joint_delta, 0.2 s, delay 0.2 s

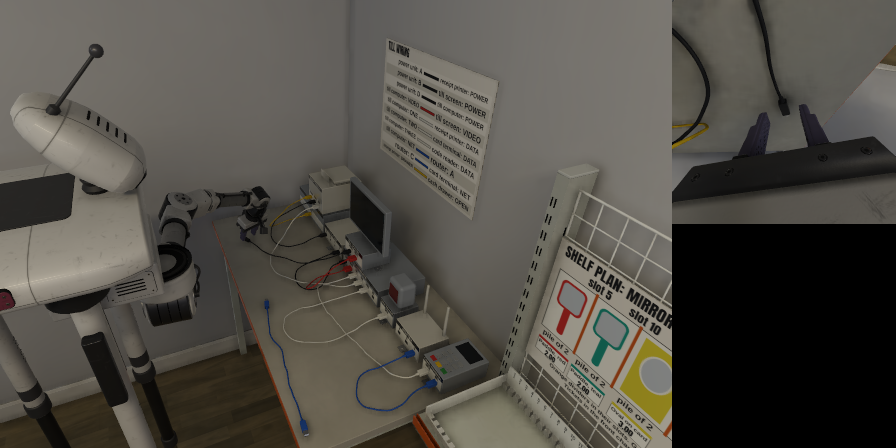R joints -84 96 119 61 -84 -68 -95, 549 635 835, -17 38 -91, -91 -41 0, 42. Torso joints 661. Base. Camera 280 -862 1850, 33 77 -55, 92 -39 0

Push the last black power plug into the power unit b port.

R507475502466510514514480 B500500500
